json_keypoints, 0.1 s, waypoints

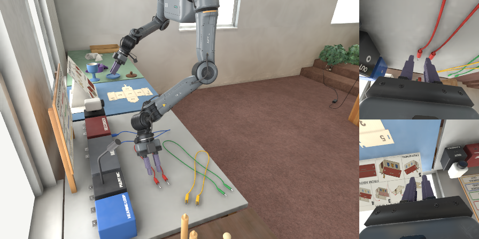R 376 -278 237, 57 6 -82, -9 100 1, 18. L 344 487 48, -6 55 -84, -99 -11 0, 29. Base. Camera 534 1197 699, -34 -80 -49, -93 38 2
{"right": {"points": [307.9, -284.4, 334.9, 378.0, -296.5, 236.5, 374.7, -259.0, 236.8]}, "left": {"points": [351.2, 421.6, 148.5, 319.7, 484.5, 48.3, 368.1, 489.9, 48.3]}, "base": [0.0, 0.0, 0.000]}

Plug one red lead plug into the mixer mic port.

{"right": {"points": [307.9, -284.9, 334.9, 378.1, -296.3, 236.4, 374.6, -258.8, 236.8]}, "left": {"points": [350.2, 427.4, 135.6, 319.3, 490.5, 35.2, 367.7, 495.7, 35.4]}, "base": [0.0, 0.5, 0.000]}
